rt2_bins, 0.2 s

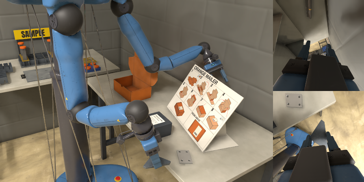R 447 -253 116, 25 20 -95, 62 -79 0, 52. L 600 426 178, 59 -37 -72, 79 44 43, 56. Base. Camera 639 -904 725, -34 83 -44, 92 40 3

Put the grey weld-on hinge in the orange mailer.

0 128 128 128 128 128 128 140 127 140 85 96 164 155 103 128 128 128
